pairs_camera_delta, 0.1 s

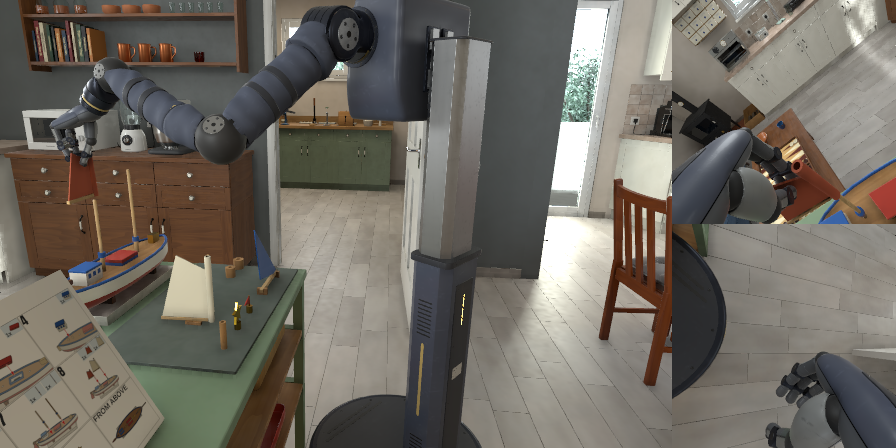R 361 291 1590, 50 86 -5, -56 36 75, 31, tips 15 24 124, 21 70 125, 4 70 125, -12 70 122, -28 73 110. L -587 -146 1049, -9 95 30, 98 13 -13, 0, tips 15 -40 124, 24 -53 125, 7 -53 125, -10 -43 56, -22 -42 51. Base. Camera 1286, 1 -96 -27

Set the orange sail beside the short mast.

R: position x=+0 y=+0 z=+0 grip=+1 thumb thumb_x=+0 thumb_y=+0 thumb_z=+0 index index_x=+0 index_y=+0 index_z=+0 middle middle_x=+0 middle_y=+0 middle_z=+0 ring ring_x=+0 ring_y=+1 ring_z=+0 little little_x=+0 little_y=+0 little_z=+0 | L: position x=+0 y=+5 z=+1 rotation rx=-0.3 ry=-1.4 rz=+0.9 thumb thumb_x=+1 thumb_y=-11 thumb_z=-4 index index_x=-1 index_y=+6 index_z=-2 middle middle_x=-1 middle_y=+5 middle_z=-3 ring ring_x=+0 ring_y=+0 ring_z=+0 little little_x=+0 little_y=+0 little_z=+0 | base forward=+0 left=+0 turn_left=+0.0
